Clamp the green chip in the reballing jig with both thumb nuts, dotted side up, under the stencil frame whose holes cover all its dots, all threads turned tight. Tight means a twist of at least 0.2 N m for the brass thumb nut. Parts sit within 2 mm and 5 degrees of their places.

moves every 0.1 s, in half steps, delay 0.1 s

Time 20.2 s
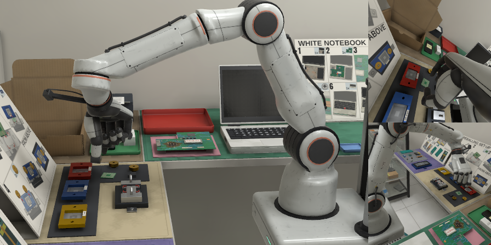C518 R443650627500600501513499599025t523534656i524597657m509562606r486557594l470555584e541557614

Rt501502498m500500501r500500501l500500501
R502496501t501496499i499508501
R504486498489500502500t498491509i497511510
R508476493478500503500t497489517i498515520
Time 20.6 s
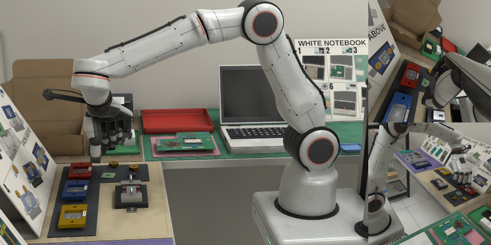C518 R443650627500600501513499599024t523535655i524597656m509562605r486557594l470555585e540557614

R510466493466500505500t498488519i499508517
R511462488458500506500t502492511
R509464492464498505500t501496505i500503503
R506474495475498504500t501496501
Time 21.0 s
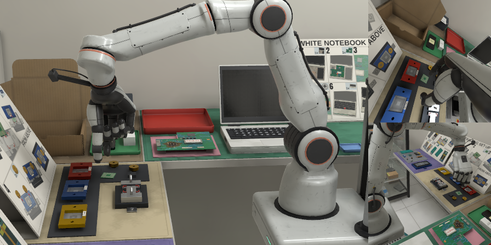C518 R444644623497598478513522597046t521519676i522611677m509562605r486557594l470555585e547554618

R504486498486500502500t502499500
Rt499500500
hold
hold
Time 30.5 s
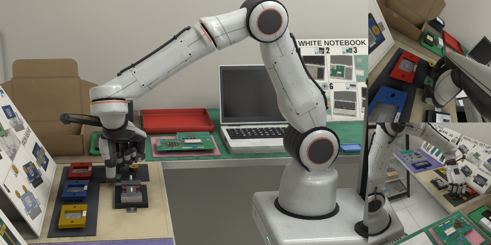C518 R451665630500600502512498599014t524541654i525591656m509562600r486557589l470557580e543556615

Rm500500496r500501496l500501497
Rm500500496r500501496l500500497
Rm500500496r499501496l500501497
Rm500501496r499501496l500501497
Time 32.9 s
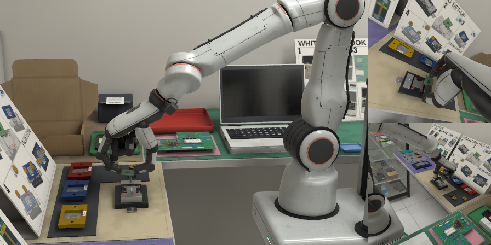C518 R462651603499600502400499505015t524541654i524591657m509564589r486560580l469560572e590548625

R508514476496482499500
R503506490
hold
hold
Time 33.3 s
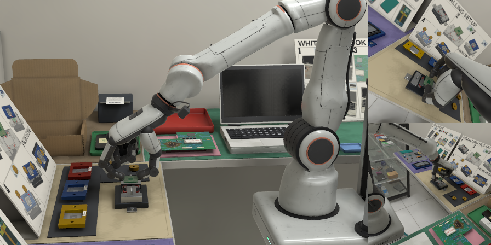C518 R464653598499600501401499490015t524541654i524591657m509564589r486560580l469560572e591548625

hold
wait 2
R500500500
hold
R500500500
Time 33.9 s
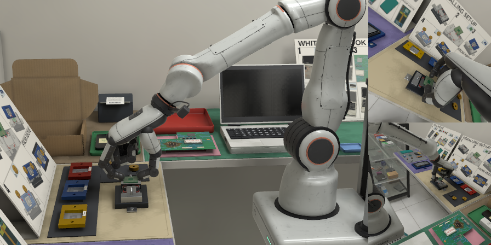C518 R464653598499600500401499490015t524541654i524591657m509564589r486560580l469560572e590548625

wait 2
R500510500
R500520500
R502522501
R502516501
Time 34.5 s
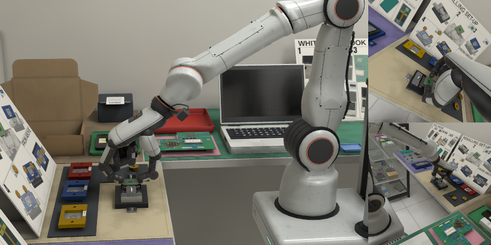C518 R464656598499600500400499490015t524541654i524591657m509564589r486560580l469560572e589548625

R502512501
R500508500
R500504500
R502504501
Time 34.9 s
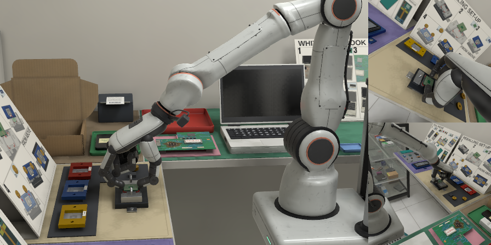C518 R464659598499600500401499490015t524541654i524591657m509564589r486560580l469560572e588548624

R502504501
R500504500
hold
hold
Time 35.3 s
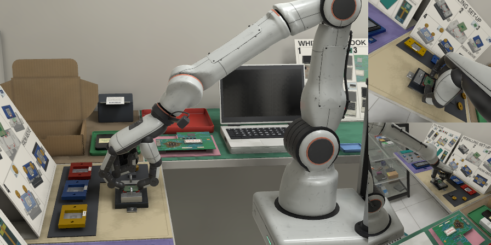C518 R464659598499600500400499490015t524541654i525591656m509564589r486560580l469560572e587548624

Rt500503499i500497499
R500500503t501500500i500499500
Rt500499500i500501500
R500496500t500498500i500502500
R500478500t499497500i499503500
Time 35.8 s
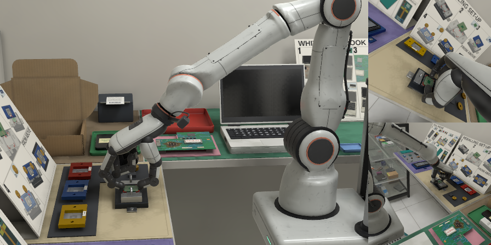C518 R464660598499600500401499490016t524540654i525590656m509564589r486560580l469560572e587548624

R497454500t500498500i500503500m500498507r500500504l501498505
R480432503t499494501i499508500m500499508r500498505l500498504
R458426506501500498500t497490509i498512508m500500509r500500507l501497508
R428450509t496488516i497515518m500500508r500499506l500499505
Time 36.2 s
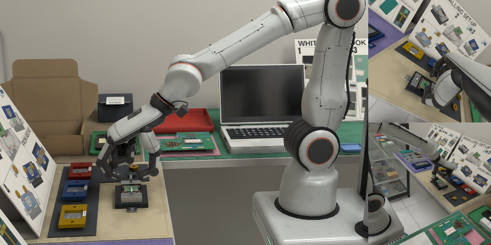C518 R462651598498600500400498490021t524536655i524596656m509562596r486559583l469558576e590548625

R402478511501502498500t498486518i498515519m500499507r500500505l500501504
R390498513501504498500t502485512i500511510l500500502
R396500512500504500500t501490505i500509503m500500502r500500503l501500502
R414500511t501495501
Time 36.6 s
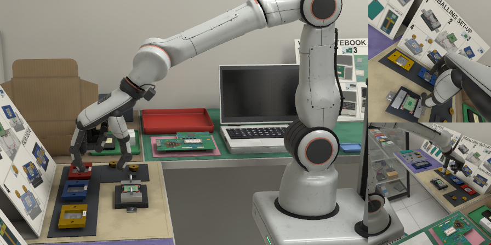C518 R443644600501600500400501491050t521517675i521616677m509562604r486559590l469557582e573548622

R438498509500502503500t502497500r500499502l501499502
R471498506t500497500i500501500r500499502
R493498502499502504500
R502498501
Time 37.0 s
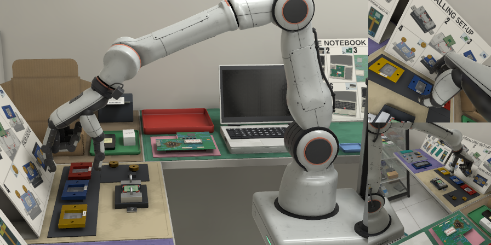C518 R429644602502600501400502493059t523511676i521621678m509562605r486558593l470556584e559550620

Rt499500500
hold
hold
hold
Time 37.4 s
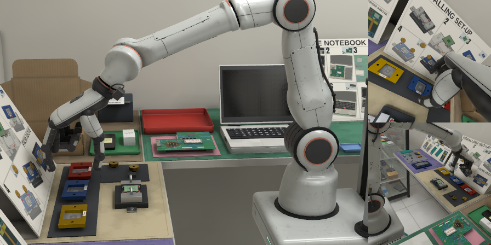C518 R429644602500600500400500493060t521511676i521622678m509562605r486557594l470556584e560550620

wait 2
Rt500499500i501502500m500500501
Rt500494501i503509501m499501516
Rt500484501i507513502m498516546
Rt500480500i508520500m499558565
Rt500483498i508513499m501575551
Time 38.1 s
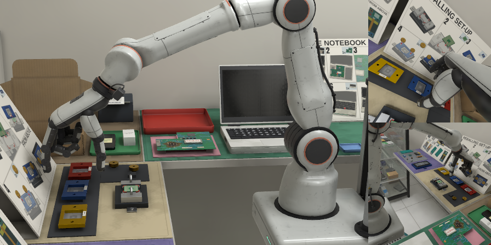C518 R429644602500600500400500493083t521498678i527635679m507570643r486557594l470556584e560550620

Rt500490498i506510498m502558521
Rm501529501
Rm501515499
hold
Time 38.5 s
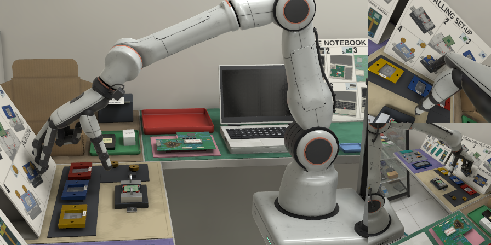C518 R429644602500600500400500493136t521485675i534646678m509643678r486557594l470556584e560550620

Rt500507501i500497500m500494500
R502502501t500513501i500491500m500488500
R502506501t500516501i500490500m500488500
R502510501t500513500m500489500
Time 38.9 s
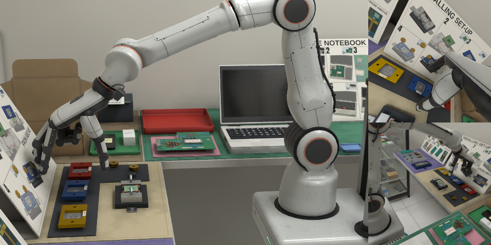C518 R429645602500600500400500493122t522495677i534638679m509638678r486557594l470556584e560550620

R502512501t500513500i500493499m500488500
R502512501t500513500i500490500m500488500
R502514501t500513500i500489500m500488500
R502516501t500509500i500489500m500488500
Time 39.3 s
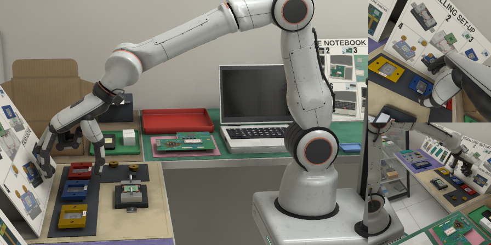C518 R429648602500600500400500493091t522513677i534627678m509623678r486557594l470556584e559550620

R502518501t500503500i500489500m500495500
R502518501t500502500i500496500m500496500
R502522501i500496500
R502526501t500503500i500499500m500497500r500500499
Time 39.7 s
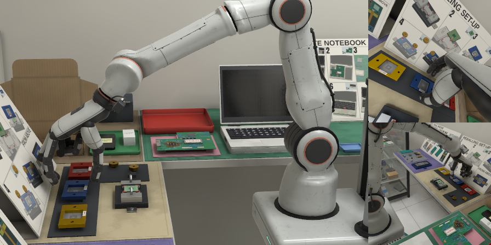C518 R429652602500600500400500493075t522519677i533616678m509614678r486557594l470556584e558550620

R502526501t500501500i500498500m500499500r500499500
R502522501t500504500i500498500m500497500
R502514501t500499500m500501500r500500501
R502508501m500501500
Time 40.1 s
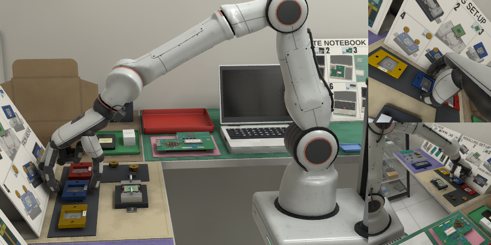C518 R429658602500600500400501493070t522522677i533613678m509612678r486557594l470556584e556551620

R502504501t500502500i500497500m500496500
R502502501t500505500i500495500
R500500500i500495500m500495500
Rt500504500i500495500m500495500
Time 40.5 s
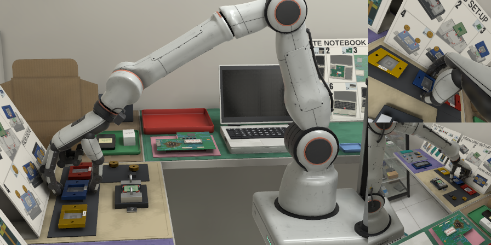C518 R429659602500600500400500493064t522524677i533609678m509608678r486557594l470556584e555551620

R503500500t500504500i500494500m500495500
Ri500494500m500495500
R502498501t500504500i500494500m500499500
Ri500498499m500498499r500500499
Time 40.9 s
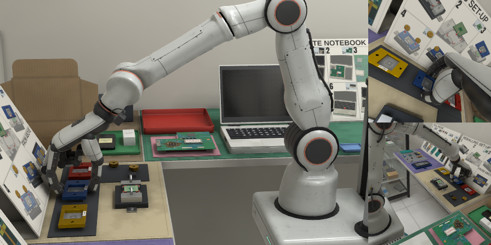C518 R429659602500600500400500493056t522526677i534603678m509603678r486557594l470556584e555551620

Rt500512498i500496499m500495498r500500496l500500497
Rt501519496i499492498m500492497l501500496
Rt501519496m500492498r500500496l501501496
Rt501519496i499490498m500490497r500500496l501501496
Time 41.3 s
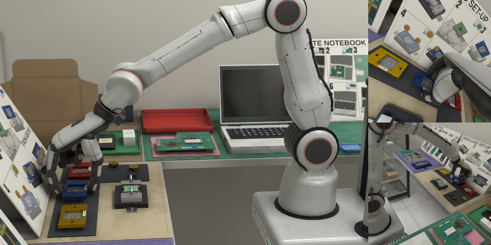C518 R429659602500600500400500493053t522529676i534603678m509603677r486557590l470556581e555551620

Rm499490498r499500496
R502492501r499501496l500501497
R502472501r500501496l500501497
R507450500
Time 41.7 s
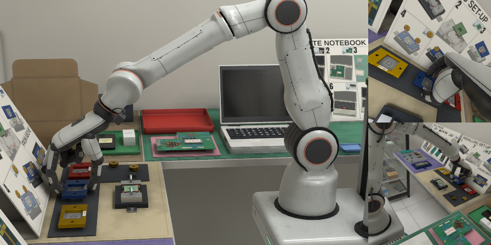C518 R429658602500600500400500493053t521529676i534603678m509603678r486557585l470557577e555551620

R530432497t502519497r500501496l500501497
R558434493500498500500
R586458489
R601486488501496498500r499502498l500501499
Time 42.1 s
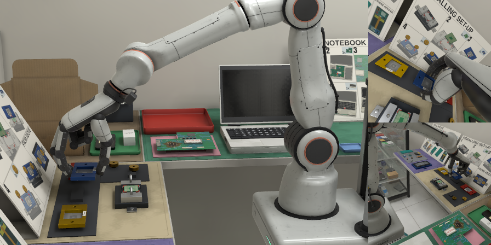C518 R437645601499600500400499493053t522529676i534602678m508602678r486558581l469559573e566549621

R607500488
R601504488500496497500
R580514490
R552522494
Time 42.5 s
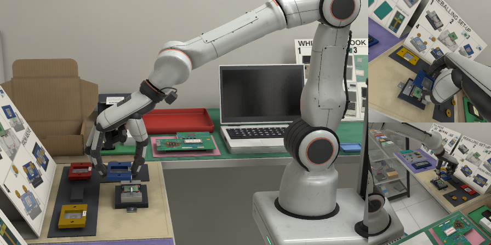C518 R459645598498600500400498491053t522528677i534602678m508602678r486560580l469560573e587548624

R525516496
R508506499
hold
hold
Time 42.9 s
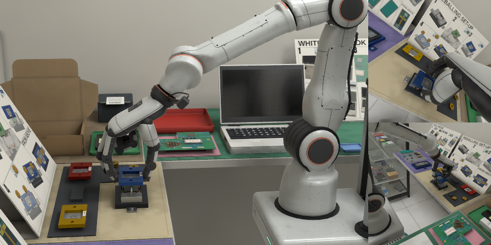C518 R464648597499600500400500490053t522528677i534602678m508602678r486560580l469560573e592549625

hold
hold
R500502500500498500500
R501506498500496500500
R502508501
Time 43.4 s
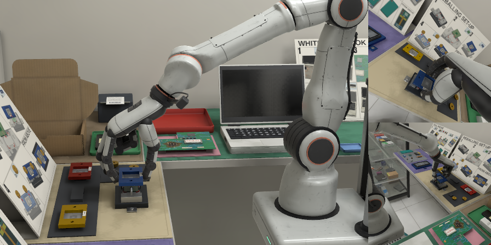C518 R464648597500600500401500490053t522528677i534602678m508602678r486560580l469560573e592549625

R502506501
R500502500
R500502500
R500502500
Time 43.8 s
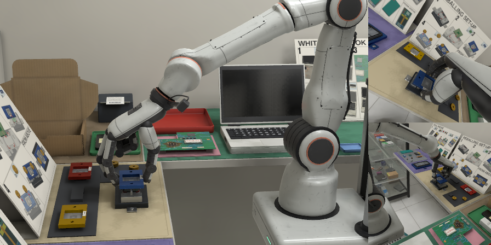C518 R464650597500600500401500488053t522528677i534602678m508602678r486560580l469560573e591549625

R500504500
hold
R502500501
hold
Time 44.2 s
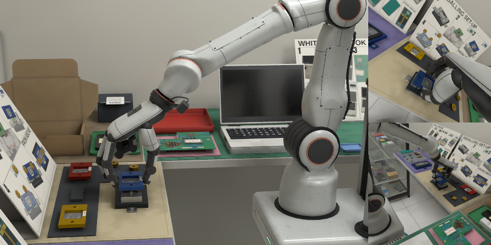C518 R464651597500600500401500488053t522528677i534602678m508602678r486560580l469560573e591548625

hold
R500502500
R500508500
R502510501
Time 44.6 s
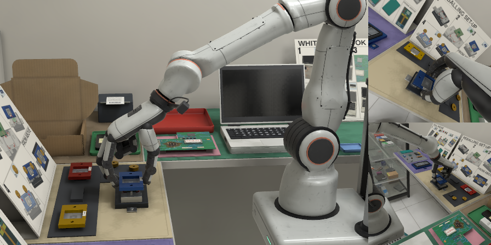C518 R464651597500600500401500488053t522528677i534602678m508602678r486560580l469560573e591548625

R502508501
R500506503t500519496m500491497r500502499
R499506502
R500502500
